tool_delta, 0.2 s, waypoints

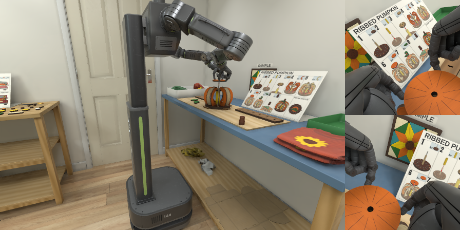R 346 83 1130, -12 93 33, 97 4 24, 22, tips 13 16 104, 13 64 106, 5 37 62, -8 33 55, -18 33 50. L 340 82 1219, -7 94 -32, -99 -4 11, 21, tips 12 -16 104, 13 -63 105, 5 -36 63, -9 -34 55, -18 -33 50. Base. Camera 1088, 0 28 96, 100 1 0

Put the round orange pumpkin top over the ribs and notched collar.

R501500507500500500485t510504500i500499499m500500500r500500500l500500500 L502501508500500500485t511495499i500502500m500501500r500500500l500500500 B500500500
